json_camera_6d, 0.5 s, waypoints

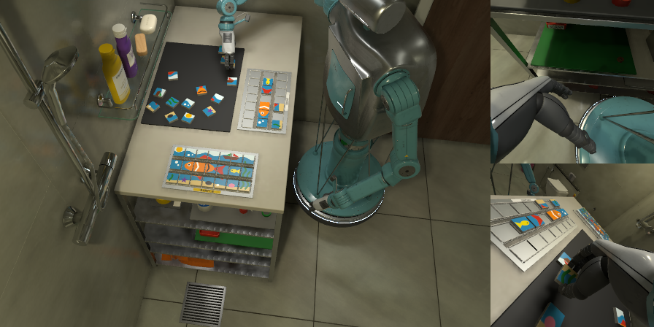R -62 -424 1885, 0 54 84, -3 84 -54, 36, tips 15 21 124, 21 71 126, 4 72 125. L 341 156 1977, 24 -11 96, 81 -52 -27, 96, tips 15 12 123, 21 -106 124, 4 -106 125. Base. Camera 2219, 0 -54 -84
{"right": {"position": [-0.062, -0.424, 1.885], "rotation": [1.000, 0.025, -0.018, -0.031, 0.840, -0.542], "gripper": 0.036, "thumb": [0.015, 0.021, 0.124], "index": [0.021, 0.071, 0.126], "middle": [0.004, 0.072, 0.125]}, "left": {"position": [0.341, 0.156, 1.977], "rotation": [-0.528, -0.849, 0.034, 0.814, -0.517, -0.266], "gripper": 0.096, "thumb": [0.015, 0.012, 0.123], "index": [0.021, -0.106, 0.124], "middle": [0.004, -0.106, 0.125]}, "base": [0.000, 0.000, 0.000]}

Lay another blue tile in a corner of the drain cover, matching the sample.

{"right": {"position": [0.030, -0.414, 1.878], "rotation": [0.846, -0.451, 0.285, 0.534, 0.710, -0.459], "gripper": 0.021, "thumb": [0.016, 0.032, 0.123], "index": [0.020, 0.064, 0.124], "middle": [0.004, 0.068, 0.124]}, "left": {"position": [0.341, 0.156, 1.977], "rotation": [-0.528, -0.849, 0.034, 0.814, -0.517, -0.266], "gripper": 0.096, "thumb": [0.015, 0.012, 0.123], "index": [0.021, -0.106, 0.124], "middle": [0.004, -0.106, 0.125]}, "base": [0.000, 0.000, 0.000]}
